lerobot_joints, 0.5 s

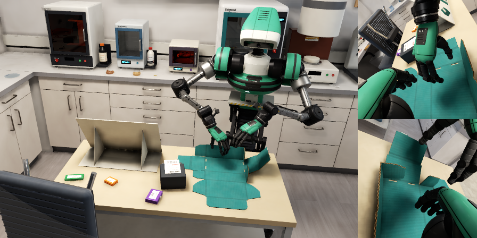R joints 46 48 -57 99 78 -60 -30, 465 -127 927, -1 -3 -100, 38 92 -3, 65, tips 15 7 124, 21 86 125, 4 87 125, -13 87 121, -28 89 109. L joints 43 27 -47 104 52 -70 -3, 476 -4 997, 4 -6 -100, -57 82 -7, 96, tips 15 12 123, 21 -105 124, 4 -105 126, -12 -106 122, -28 -101 104. Torso joints 351. Base. Camera 1912 16 1818, -87 -22 -45, -26 96 3
{"right_j1.pos": 46.2, "right_j2.pos": 48.5, "right_j3.pos": -56.5, "right_j4.pos": 99.4, "right_j5.pos": 78.3, "right_j6.pos": -59.7, "right_j7.pos": -30.2, "right_grip.pos": 67, "right_thumb_x.pos": 14.8, "right_thumb_y.pos": 6.7, "right_thumb_z.pos": 124.3, "right_index_x.pos": 20.9, "right_index_y.pos": 86.4, "right_index_z.pos": 125.3, "right_middle_x.pos": 4.3, "right_middle_y.pos": 86.6, "right_middle_z.pos": 124.8, "right_ring_x.pos": -13.0, "right_ring_y.pos": 87.0, "right_ring_z.pos": 121.4, "right_little_x.pos": -27.7, "right_little_y.pos": 89.1, "right_little_z.pos": 109.3, "left_j1.pos": 42.9, "left_j2.pos": 27.4, "left_j3.pos": -46.6, "left_j4.pos": 104.3, "left_j5.pos": 52.0, "left_j6.pos": -69.8, "left_j7.pos": -2.8, "left_grip.pos": 100, "left_thumb_x.pos": 15.2, "left_thumb_y.pos": 11.6, "left_thumb_z.pos": 123.1, "left_index_x.pos": 20.6, "left_index_y.pos": -105.4, "left_index_z.pos": 124.0, "left_middle_x.pos": 3.5, "left_middle_y.pos": -105.4, "left_middle_z.pos": 125.7, "left_ring_x.pos": -12.3, "left_ring_y.pos": -106.0, "left_ring_z.pos": 121.5, "left_little_x.pos": -27.7, "left_little_y.pos": -101.2, "left_little_z.pos": 104.0, "t1.pos": 350.7, "forward.pos": 0.0, "left.pos": 0.0, "turn_left.pos": 0.0}

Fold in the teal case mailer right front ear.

{"right_j1.pos": 46.1, "right_j2.pos": 48.6, "right_j3.pos": -56.5, "right_j4.pos": 99.6, "right_j5.pos": 78.2, "right_j6.pos": -59.6, "right_j7.pos": -30.1, "right_grip.pos": 68, "right_thumb_x.pos": 14.9, "right_thumb_y.pos": 6.4, "right_thumb_z.pos": 124.3, "right_index_x.pos": 20.5, "right_index_y.pos": 86.6, "right_index_z.pos": 125.8, "right_middle_x.pos": 4.4, "right_middle_y.pos": 86.0, "right_middle_z.pos": 125.2, "right_ring_x.pos": -13.0, "right_ring_y.pos": 87.2, "right_ring_z.pos": 121.4, "right_little_x.pos": -27.7, "right_little_y.pos": 89.1, "right_little_z.pos": 109.3, "left_j1.pos": 33.3, "left_j2.pos": 30.2, "left_j3.pos": -47.4, "left_j4.pos": 117.2, "left_j5.pos": 31.9, "left_j6.pos": -67.6, "left_j7.pos": 16.2, "left_grip.pos": 76, "left_thumb_x.pos": 15.0, "left_thumb_y.pos": -4.7, "left_thumb_z.pos": 124.1, "left_index_x.pos": 20.6, "left_index_y.pos": -89.2, "left_index_z.pos": 125.0, "left_middle_x.pos": 4.1, "left_middle_y.pos": -93.5, "left_middle_z.pos": 125.1, "left_ring_x.pos": -12.3, "left_ring_y.pos": -93.6, "left_ring_z.pos": 121.4, "left_little_x.pos": -27.8, "left_little_y.pos": -89.3, "left_little_z.pos": 109.2, "t1.pos": 350.7, "forward.pos": 0.0, "left.pos": 0.0, "turn_left.pos": 0.0}
